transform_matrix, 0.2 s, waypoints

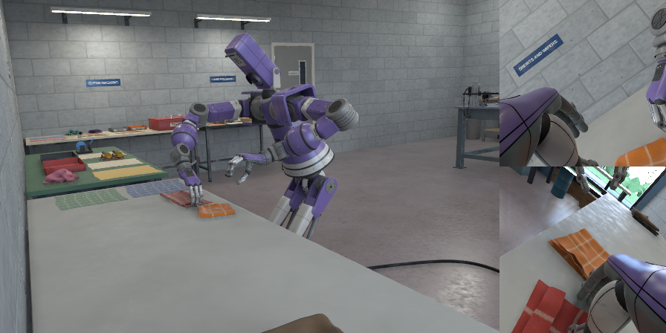R 535 105 816, 0 1 -100, -3 100 1, 36, tips 15 22 124, 21 71 125, 4 73 125, -12 72 122. L 437 279 933, 64 0 -76, -76 0 -64, 41, tips 15 -19 125, 21 -75 126, 4 -75 125, -13 -75 122. Base. Camera 1115 1665 1257, -47 -86 -18, -87 48 -5
right matrix: -0.999 -0.033 0.004 0.535 -0.033 0.999 0.012 0.105 -0.004 0.012 -1.000 0.816; gripper: 0.036; thumb: 0.015 0.022 0.124; index: 0.021 0.071 0.125; middle: 0.004 0.073 0.125; ring: -0.012 0.072 0.122
left matrix: -0.003 -0.764 0.645 0.437 -1.000 0.001 -0.003 0.279 0.001 -0.645 -0.764 0.933; gripper: 0.041; thumb: 0.015 -0.019 0.125; index: 0.021 -0.075 0.126; middle: 0.004 -0.075 0.125; ring: -0.013 -0.075 0.122
base: 0.000 0.000 0.000

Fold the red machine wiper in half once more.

right matrix: -0.999 -0.034 0.002 0.534 -0.034 0.999 0.019 0.103 -0.003 0.018 -1.000 0.814; gripper: 0.033; thumb: 0.015 0.023 0.124; index: 0.021 0.070 0.125; middle: 0.004 0.072 0.125; ring: -0.012 0.070 0.122
left middle: 0.004 -0.074 0.125; ring: -0.013 -0.074 0.122
